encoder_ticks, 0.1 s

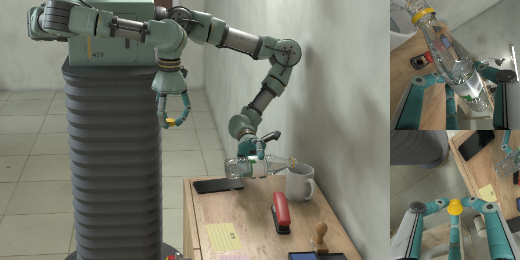R joints 105 -14 -101 78 -101 95 -152, 418 175 261, 0 0 -100, 85 53 0, 26, tips 0 -21 146, 18 11 145, -19 10 145. L joints 23 78 -87 116 -43 -75 -21, 424 432 108, 98 4 -17, 17 5 98, 44, tips 0 47 147, 10 -19 142, -11 -20 142. Torso joints 433. Camera 1843 121 815, -92 8 -38, 8 100 1
3242,1893,900,2933,895,3130,314,26,0,-21,146,18,11,145,-19,10,145,2312,2938,1058,3373,1554,1191,1805,44,0,47,147,10,-19,142,-11,-20,142,433

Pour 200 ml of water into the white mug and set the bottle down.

3242,1893,900,2934,895,3130,314,11,1,-13,142,8,4,141,-11,7,142,2312,2930,1054,3365,1564,1184,1758,29,0,27,144,14,-8,142,-16,-9,142,433
